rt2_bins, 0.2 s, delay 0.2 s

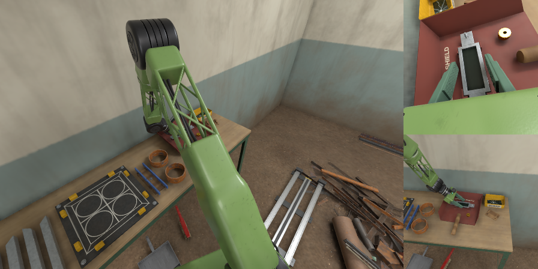R 867 -7 848, 31 -70 -64, -92 -40 0, 58. Base. Camera 20 166 1523, 73 -26 -64, -34 -94 0

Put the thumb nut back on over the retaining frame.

0 126 124 143 134 130 124 162 128 128 128
